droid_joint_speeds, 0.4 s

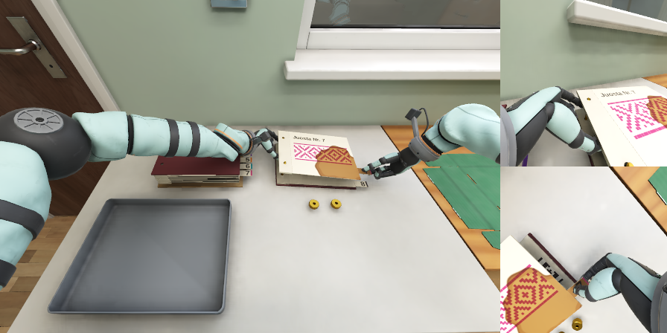R joints 73 85 -63 84 144 -83 127, 572 -338 45, 6 89 -45, -3 -45 -89, 0, tips 13 34 104, 14 46 105, 5 37 58. L joints 110 32 -106 76 36 -14 143, 664 -107 44, -5 -74 -67, -100 7 0, 44, tips 11 -1 104, 13 -78 106, 5 -37 61. Torso joints 113. Base. Head -2 31. Camera 247 -5 456, 64 -2 -76, -3 -100 1

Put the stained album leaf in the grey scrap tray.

[0.10, 0.07, 0.02, 0.03, 0.09, -0.15, 0.10, 1.00, 0.000, -0.009, 0.004, 0.000, 0.008, 0.003, 0.000, 0.000, -0.004, -0.29, 0.08, 0.41, 0.02, -0.24, 0.04, -0.02, 0.38, 0.001, 0.003, 0.000, 0.000, -0.001, 0.003, 0.000, 0.000, 0.000, 0.000, 0.000, 0.000, 0.000, 0.00, 0.00]
